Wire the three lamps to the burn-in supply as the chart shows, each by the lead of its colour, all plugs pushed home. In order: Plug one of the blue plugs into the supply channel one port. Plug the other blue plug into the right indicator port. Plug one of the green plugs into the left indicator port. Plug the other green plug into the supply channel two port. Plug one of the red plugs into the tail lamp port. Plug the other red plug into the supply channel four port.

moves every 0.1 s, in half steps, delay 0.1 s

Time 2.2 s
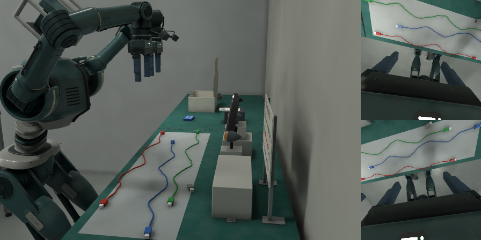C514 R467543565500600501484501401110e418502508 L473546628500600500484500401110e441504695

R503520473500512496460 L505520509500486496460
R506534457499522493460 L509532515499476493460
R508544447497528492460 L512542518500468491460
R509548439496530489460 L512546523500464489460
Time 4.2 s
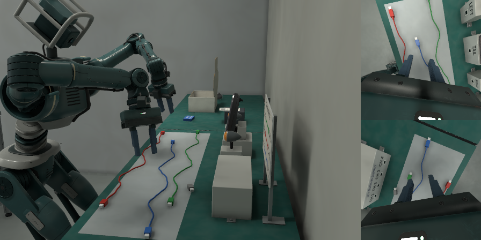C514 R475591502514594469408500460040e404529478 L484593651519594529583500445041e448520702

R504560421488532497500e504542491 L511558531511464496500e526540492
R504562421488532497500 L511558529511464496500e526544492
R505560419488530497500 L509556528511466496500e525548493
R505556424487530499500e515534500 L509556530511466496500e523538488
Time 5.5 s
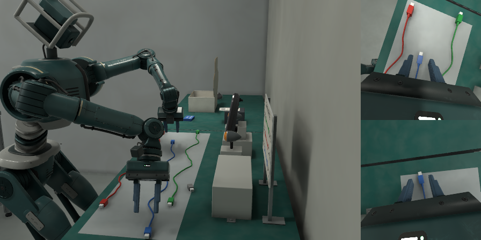C514 R477617468497587450400500506040e409544477 L489617664503587550600500494041e458537698

R505540489 L505538504e506530501
R505548489500502500500 L505546504e508544501
R504542495 L501542503
R501538498 L499538502
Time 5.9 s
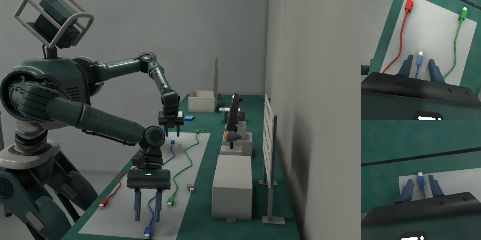C514 R477623467497587450400500507040e411547478 L489623665503587550600500494041e459542698

R500534500 L500534500500500500500
R500520500 L500520500
L500508500
R500500500
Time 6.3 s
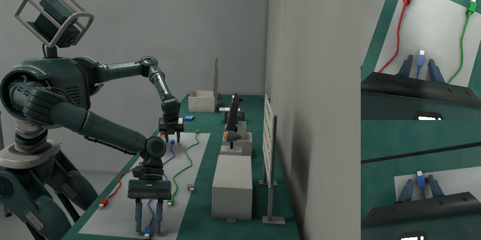C514 R478630466497587450400500507040e413549479 L489630665503587550600500495041e460546697

R500500500500500500460 L500500500500500500460
hold
R500500500
hold
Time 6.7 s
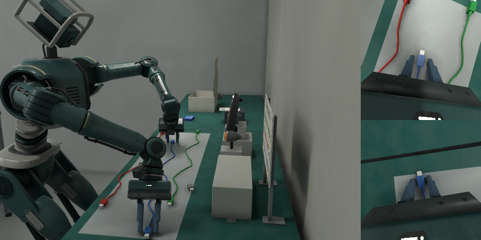C514 R478630466497587450400500507025e413549479 L489630665503587550600500494028e460546697

hold
hold
hold
hold
R502478501500496500500 L502476501500504500500
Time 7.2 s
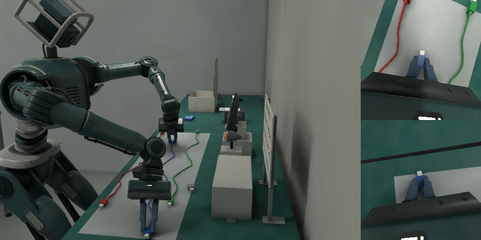C514 R478630466497587450400500507016e413549479 L489630665503587550600500494016e460546697

R502450501500490500500 L503448499500510500500
R503418499500486500500 L503418499500516500500
R503400499502482501500 L502400501502520501500e478452521
R504388502502480501500 L504388500500522500500e473446521
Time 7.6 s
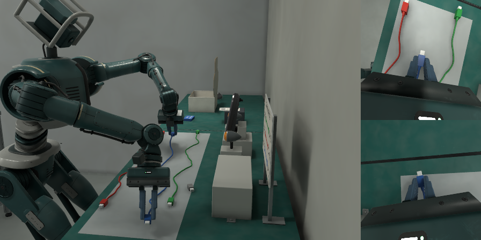C514 R478618466501587450400500499016e409546477 L490618665507587549599500486016e458542700

R504386502499478502500 L507386499500526500500e470444519
R507390503499474502500 L513390495502530501500
R508400506500470500500 L522398490502534501500
R510420511500468500500 L531418485503538499500
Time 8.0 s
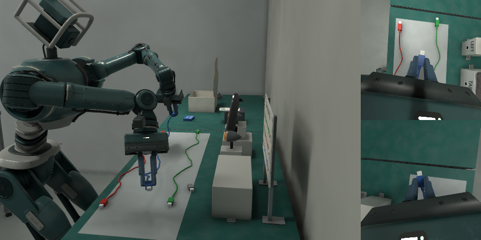C514 R479595467509587451402500481016e402539475 L492594664516587547594500466016e452531704

R513440515500466500500 L537440481501540498500
R516462518499466502500e487486499 L543464477500540500500
R516478518500466500500e486488498 L546476474500540500500
R518492523500464500500e490496498 L548492471500540500500
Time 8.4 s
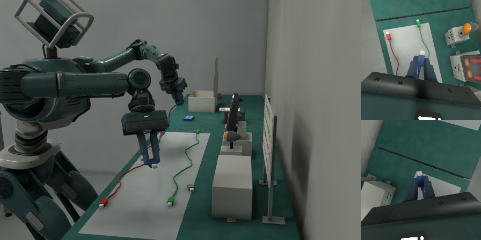C514 R482583470520587454409499458016e398536474 L499583660529587541581500441016e450527704

R519502530500464500500 L548500464500540500500
R523512543500466500500 L544512454500540500500
R524518554502466501500 L539518445498540499500
R529526569502464501500 L533528434498540499500e522504470
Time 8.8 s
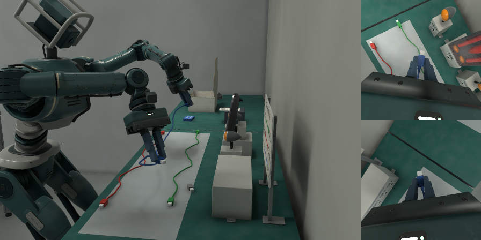C514 R486584477531586461422500437016e397536474 L509584652539587531561501421016e453527701

R532534582500464500500 L528532425500540500500
R533540593500466500500 L523540418500538500500
R537544601500468500500 L519544412498536499500
R536546603501470498500 L513548412498534499500
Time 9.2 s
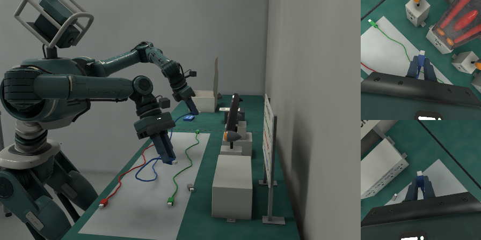C514 R492591495539587470440499420016e403536476 L515591636546587519537501407016e458529694

R535548605503472499500e559500530 L507548409498532499500e528518447
R534548602502474501500e561500535 L504548410498530499500e527518444
R534548602500476500500e565506541 L504548412500528500500e526522441
R535548600500476500500e564512543 L503550414500526500500e523528442
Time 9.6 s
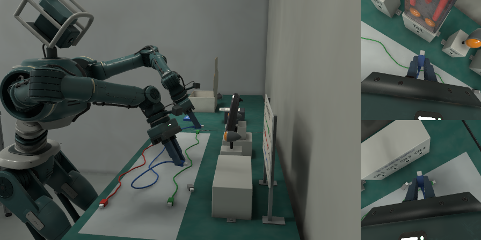C514 R500601516545587478457499410016e415536482 L517601618550587508515500401016e464533683

R535548600500476500500e563516550 L503548414498526499500e520526439
R535550600500476500500e564520554 L505550415498526499500
R535552598501478498500e560524557 L506552415498526499500
R541554592501478498500 L512554418500524500500
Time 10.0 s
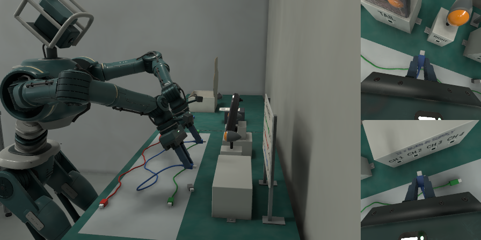C514 R507612537547587486473499404016e429540493 L518611600550587499497500400016e469539670

R543554580502480501500 L517554427500522500500
R543548547502488501500 L525546452498514499500
R535536515 L529536478498506499500
R520520498 L521520496
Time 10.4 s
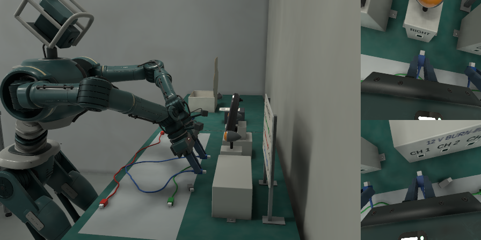C514 R516622551549587492484500401016e439546504 L522622587550587492484500401016e470547658

hold
hold
hold
hold
hold
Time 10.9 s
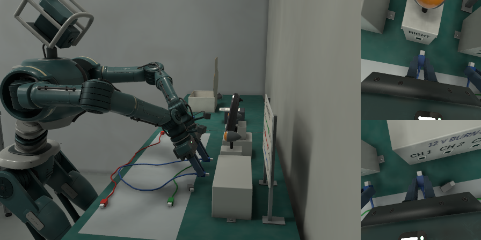C514 R517624551549587492484500401016e440548506 L524623587550586492484500401016e470550657

hold
R501500498498500499500 L502500501
R504498495 L505500502
R508498492 L509498504
R510498493501500498500 L511498505
R508498492 L510498507
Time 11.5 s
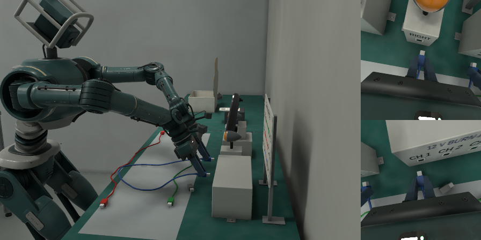C514 R518623550549587491484499401016e440548506 L525623588550586492484500401016e471550657

R508498492 L508500506501500498500
R508498492 L510500507
R508498492 L510500507
R508498492499500497500 L510498507
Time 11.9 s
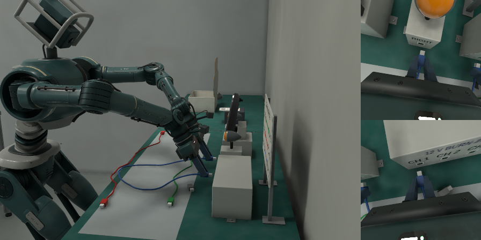C514 R520623548550586492484500401016e440548505 L527623589550586492484500401016e471550657

R508498492 L508498506
R508498492 L511498505
R510498493 L512500503
R511500496 L511500500
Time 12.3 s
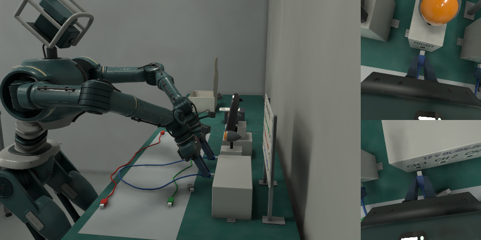C514 R522623547551586491484500401016e440548505 L529623590550586492484500401016e471550658

R510500498 L511500500499498497500
R512500499 L512498499
R512500499 L512500499500500500500
R512500499 L511500496
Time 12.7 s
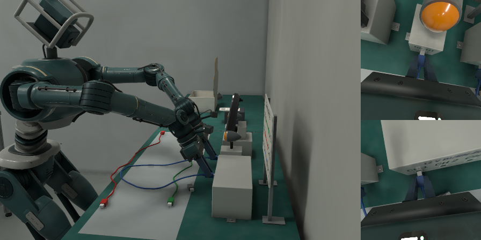C514 R524623546551586491484500401016e441549506 L531623590551586492485500401016e471551657

R510500498 L512500497
R512500497 L514500497
R515500496 L516500498
R517500496 L519500497
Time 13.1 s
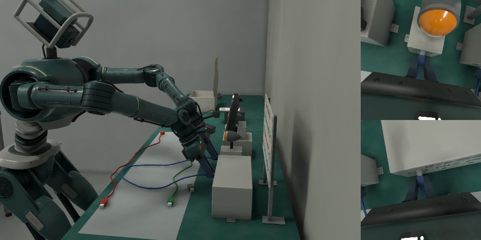C514 R525623546550586492484500401016e441549507 L533623590550586492485500401016e471552656

R518500495 L520500498
R522500494 L523500497
R522500494 L523500497
R522500494 L526500496
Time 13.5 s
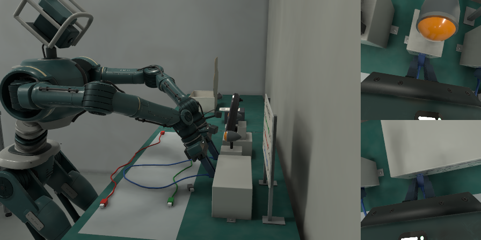C514 R527623546550586492484500401016e442550508 L534623590549587493485500401016e470553654

R525500493 L528500495
R503502499501500498500 L503502499499500497500
hold
L503502499
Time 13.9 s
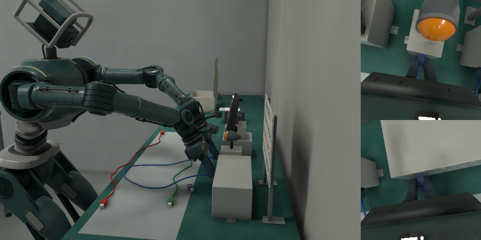C514 R527623546550586492484500401016e442550509 L534623590549587493484501401016e470553654

hold
R505502498
hold
R500502500500500500500 L500502500500500500500
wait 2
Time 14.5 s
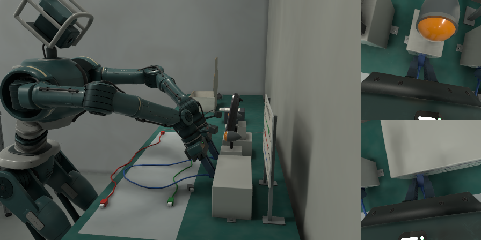C514 R527623546550586492484500401016e442550508 L534623590549587493485501401016e471553655

hold
R500502500500500500524 L500502500500500500524
hold
hold
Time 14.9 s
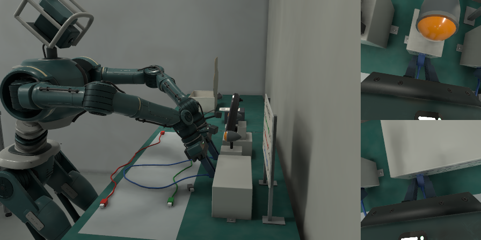C514 R527623546550586492484500401023e442550508 L534623590549587493484501401026e471553655

hold
hold
hold
R496492500 L496492500499500497500
R484472502499500497500 L484472502
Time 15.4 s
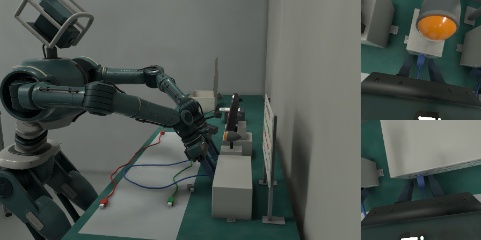C514 R527623546550586492484500401040e442550508 L534623590549587493484501401040e471553655

R470456500499506497500 L472456518499494497500
R456452490498518499500 L467452551498482499500
R452460481500528500500 L468462582500472500500e493458565
R455472474500534500500 L476474599500464500500
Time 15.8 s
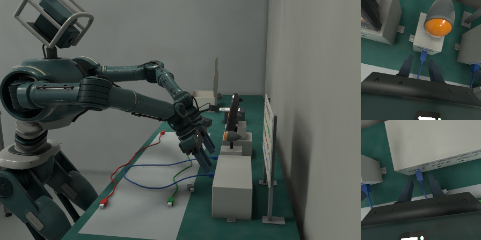C514 R521616545550586488478499402040e439545504 L529616594551586495490500401040e470547662

R459484469500538500500 L483484604500460500500
R466490468500540500500 L488490608499460502500
R468494468500540500500 L490494607501460503500e485488559
R468496468499540502500 L491496605502460501500e484486552
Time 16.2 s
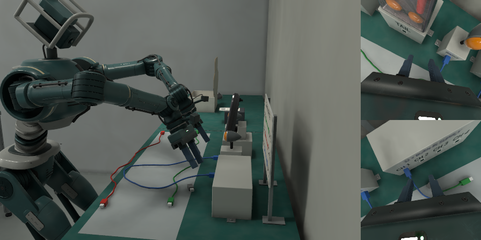C514 R513611539546585476454500411040e436541501 L525611615551586508516499401040e468542676

R470498469499538502500 L492498603502460501500e482490551
R472500468500538500500 L494502604500460500500e481500553
R473500466500540500500 L494502604500460500500e480500550
R472504468500540500500 L494504604500460500500e479502548
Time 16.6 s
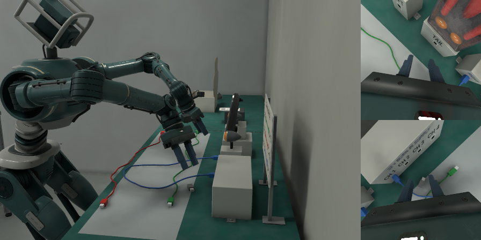C514 R506611533537586464431500427040e436540500 L523611637547586522543499410040e464541687

R474506469500538500500 L494506602500460500500e478504545
R477506468500538500500 L496508603502460501500e481508540
R477508468499538502500 L497508601502460501500e479506539
R479510469499540502500 L496508603500460500500e480508535
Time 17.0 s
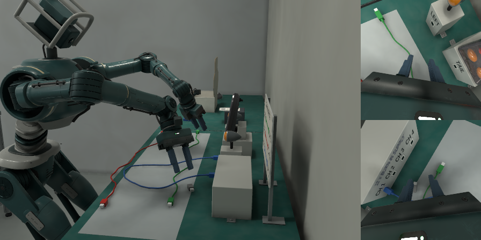C514 R501611526526586456414500449040e435541500 L522612658539586534567499426040e460541697

R479512469500540500500 L496510603500460500500e478508534
R481512470500538500500 L497512601500460500500e480510531
R481512470500538500500 L498512600500460500500e482510527
R480510471500538500500 L498512600500460500500
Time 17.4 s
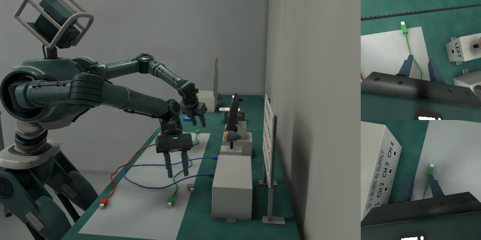C514 R497614519512586450403500476040e436543500 L521614679527586544585499448040e455543704

R480510471500538500500 L497512597502462501500
R482512472500536500500 L497510592502464501500
R484510476500532500500 L497510582501468498500
R488508482500524500500 L498508558501476498500
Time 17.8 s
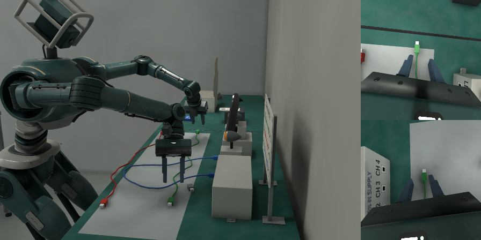C514 R493616514498586449400499503040e436545499 L520616699514586550596500474040e452546709

R494504489498514499500 L497504536500486500500
R496502494 L500500515500494500500
R498500499
hold
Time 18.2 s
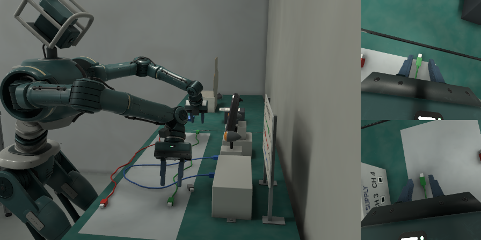C514 R491617511492586449401500515040e436546499 L520617708508586551599499486040e451547710

hold
hold
R500520500502502501500 L499520497499500502500e508502492
R500538500503502499500 L500538496497498501500e508508491
R500548500 L500546496497498501500
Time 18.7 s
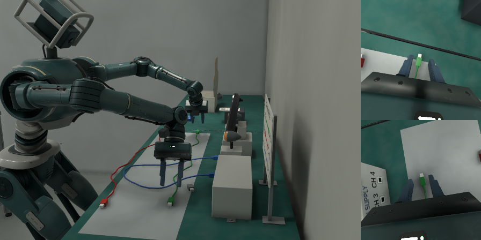C514 R491618511492586450401500515040e436547499 L520618708508586551599500486040e451547710

R502542501503500499500 L500542496
R500536500 L499538497
R500532500 L500532500
R500520500 L500520500
